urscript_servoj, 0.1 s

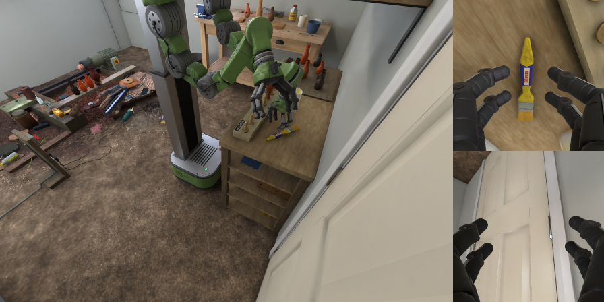R joints 3 16 43 89 24 -136 -19, 621 -336 1144, 55 -47 -70, 65 76 0, 100, tips 18 -58 146, 18 58 147, -18 58 147, -18 -57 146. L joints -29 46 16 38 45 -127 43, 598 -92 905, -1 1 -100, -86 52 2, 46, tips 19 31 146, 18 -31 146, -18 -31 147, -18 31 146. Torso joints 712. Base. Camera 719 -859 1514, -31 59 -75, 88 48 1
servoj([0.0491, 0.2740, 0.7575, 1.5521, 0.4119, -2.3699, -0.3340]) # right
rq_move(52) # right
set_thumb([0.018, -0.058, 0.146]) # right
set_index([0.018, 0.058, 0.147]) # right
set_middle([-0.018, 0.058, 0.147]) # right
set_ring([-0.018, -0.057, 0.146]) # right
servoj([-0.5118, 0.8099, 0.2825, 0.6651, 0.7819, -2.2123, 0.7527]) # left
rq_move(163) # left
set_thumb([0.019, 0.031, 0.146]) # left
set_index([0.018, -0.031, 0.146]) # left
set_middle([-0.018, -0.031, 0.147]) # left
set_ring([-0.018, 0.031, 0.146]) # left
set_torso([0.712])
set_base([0.000, 0.000, 0.0000])

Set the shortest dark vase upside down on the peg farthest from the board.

servoj([0.0482, 0.2638, 0.7505, 1.5633, 0.4044, -2.3589, -0.3383]) # right
set_index([0.018, 0.058, 0.146]) # right
set_ring([-0.018, -0.058, 0.146]) # right
servoj([-0.5126, 0.8088, 0.2745, 0.6633, 0.7715, -2.1961, 0.7433]) # left
set_torso([0.732])
set_base([0.000, 0.000, -0.0002])
